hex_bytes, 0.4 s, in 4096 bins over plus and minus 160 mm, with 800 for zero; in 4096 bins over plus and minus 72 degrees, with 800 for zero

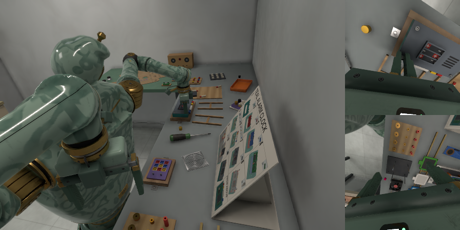R -166 323 253, -1 100 1, 98 1 21, 110. L 6 547 941, 0 100 2, 4 -2 100, 8. Base. Camera 1404, -6 51 86, 99 12 0

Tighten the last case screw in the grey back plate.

8008008008008008000008027FB8017FD802D10FFF800800800
